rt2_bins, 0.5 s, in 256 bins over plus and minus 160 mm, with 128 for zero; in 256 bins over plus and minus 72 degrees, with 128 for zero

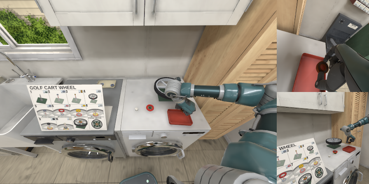R 374 -388 954, 12 -10 -99, -59 -81 1, 17, tips 17 24 107, 17 69 108, 6 45 63, -10 43 56, -22 42 51. Base. Camera 130 -27 1452, 68 -19 -71, -27 -96 0

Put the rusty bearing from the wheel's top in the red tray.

0 117 129 84 128 128 124 249 128 128 128 128 128 128 128 128 128 128 128 128 128 128 128 128 128 128
